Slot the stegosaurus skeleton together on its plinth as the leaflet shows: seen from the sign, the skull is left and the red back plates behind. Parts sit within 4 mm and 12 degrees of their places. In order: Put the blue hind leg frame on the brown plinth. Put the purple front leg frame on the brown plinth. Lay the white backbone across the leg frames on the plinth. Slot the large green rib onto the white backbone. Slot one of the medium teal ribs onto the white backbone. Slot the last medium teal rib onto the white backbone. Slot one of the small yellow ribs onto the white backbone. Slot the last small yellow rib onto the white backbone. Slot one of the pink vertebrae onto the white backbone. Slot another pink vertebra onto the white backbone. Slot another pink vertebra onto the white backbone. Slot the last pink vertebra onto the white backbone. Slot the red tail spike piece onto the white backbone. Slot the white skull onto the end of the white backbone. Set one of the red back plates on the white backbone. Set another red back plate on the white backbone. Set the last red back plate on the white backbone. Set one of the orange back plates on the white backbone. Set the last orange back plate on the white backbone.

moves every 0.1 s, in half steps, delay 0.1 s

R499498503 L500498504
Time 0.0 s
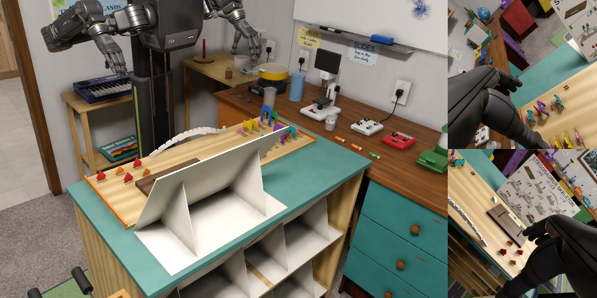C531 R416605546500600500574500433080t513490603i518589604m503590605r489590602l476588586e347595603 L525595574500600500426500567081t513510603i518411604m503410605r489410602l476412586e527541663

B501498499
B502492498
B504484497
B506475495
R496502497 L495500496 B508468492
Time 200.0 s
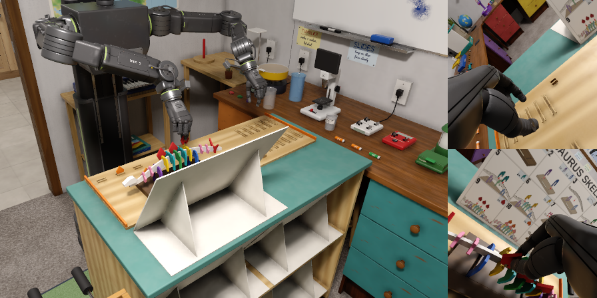C531 R478642500500600500557499418000t513530605i514544606m505537556r491535550l482534545e396573494 L537637563500600500436500577018t512482605i513439606m505464562r492467556l482467550e512586655

R497506499493506490500
R496508500488510486500
R497508499489510488500
R497508499491506491500
R499510498
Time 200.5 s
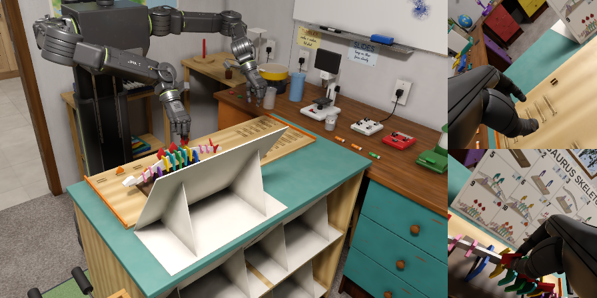C531 R477643500506600494553491415000t513530605i514544606m505537556r491535549l482534545e396574494 L537637563500600500436500577018t512482605i513439606m505464562r492467556l482467550e512586655

R499512498
R500512496
R500510496
R500510496
R499512498
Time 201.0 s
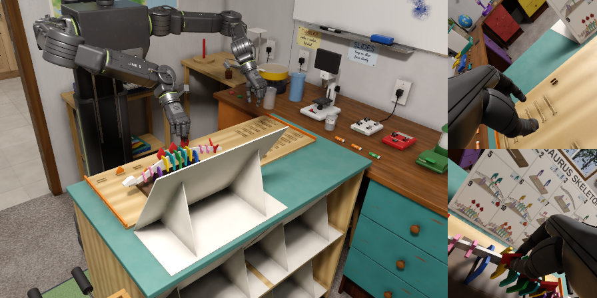C531 R477644500508599492552489415000t513530605i514544606m505537556r491535549l482534545e396575494 L537637563500600500436500577018t512482605i513439606m505464562r492467556l482467550e512586655

R499512498
R499512498
R501502497
R500500496
hold
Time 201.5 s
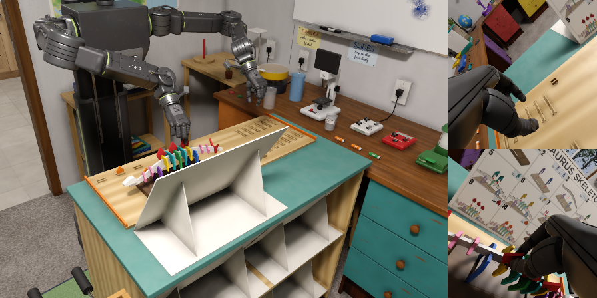C531 R477646500508599492552489415000t513530605i514544606m505537556r491535549l482534545e396576494 L537638563500600500436500577018t512482605i513439606m505464562r492467556l482467550e512586654

hold
hold
hold
hold
R501502497501498502500
R503504496503492505500
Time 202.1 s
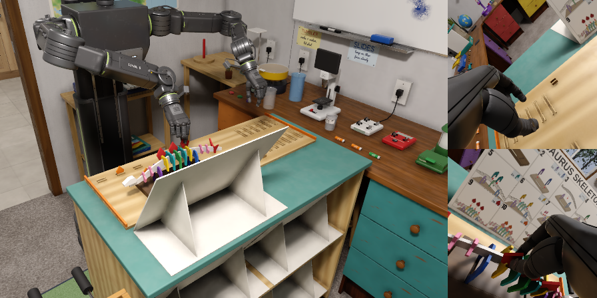C531 R477645500508599492552489415000t513530605i514544606m505537556r491535549l482534545e396576494 L537637563500600500436500577018t512482605i513439606m505464562r492467556l482467550e512586655

R503506496504490507500
R501508497
R499510498
R499512498
hold
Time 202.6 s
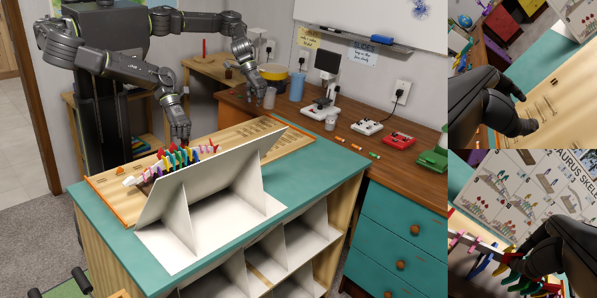C531 R477646500505600494556492418000t513530605i514544606m505537556r491535549l482534545e396576494 L537637563500600500436500577018t512482605i513439606m505464562r492467556l482467550e512586655

hold
hold
hold
Rt501504499i501495499
Rt500501500i500499500
